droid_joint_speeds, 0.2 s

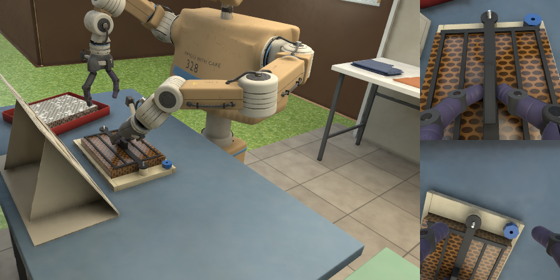R joints 129 22 -117 107 -69 29 -15, 380 -196 135, 0 0 -100, -99 -13 0, 85, tips 0 -51 146, 0 51 147. L joints 88 18 -95 79 -44 25 150, 428 -28 64, -12 -73 -67, -99 17 -1, 10, tips 0 13 145, 0 -13 146. Torso joints 449. Base. Camera 999 759 570, -70 -56 -45, -66 75 9

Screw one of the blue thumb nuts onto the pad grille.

[0.08, -0.07, -0.08, 0.19, 0.20, -0.05, -1.52, 0.43, 0.000, 0.014, 0.000, 0.000, -0.035, 0.000, 0.11, 0.08, 0.08, 0.10, -0.09, 0.04, 0.08, 0.74, 0.000, 0.071, 0.001, 0.000, -0.069, -0.002, 0.000, 0.000, 0.000, 0.00]
